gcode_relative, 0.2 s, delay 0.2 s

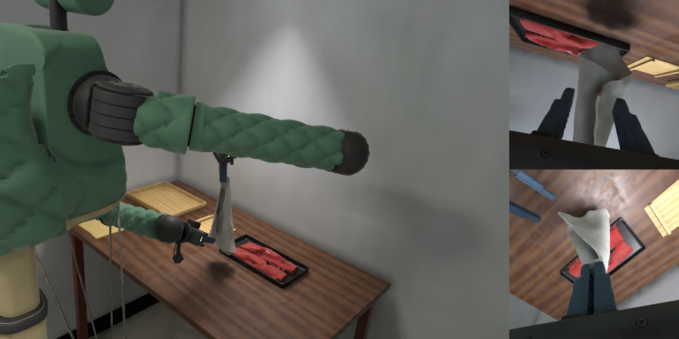R 575 -85 375, 10 0 -100, 49 87 5, 3. L 471 -124 193, 86 11 -50, -13 99 0, 47. Base. Camera -443 -1088 957, 71 60 -35, 67 -74 9

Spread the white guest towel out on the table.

T1 G91 G1 X-0.5 Y0.0 Z0.2 A0.0 B0.0 C0.0 S0.0
T2 G91 G1 X16.4 Y4.4 Z-1.4 A0.2 B-0.6 C3.0 S43.7
